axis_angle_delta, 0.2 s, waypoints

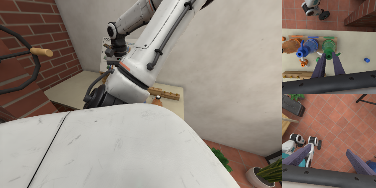R 264 -353 297, 0 0 -100, 0 -100 0, 128. L 77 566 235, 0 1 -100, -94 33 1, 23. Base. Head 79 38. Camera 86 83 532, 15 77 -62, 98 -19 0

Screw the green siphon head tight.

right position: 0.0 0.1 0.1; rotation: -0.98 -0.18 0.03 0.1
left position: 0.0 -0.1 -0.5; rotation: -0.01 -0.01 -1.00 26.8; gripper: 1.1
base: 0.0 0.0 0.0
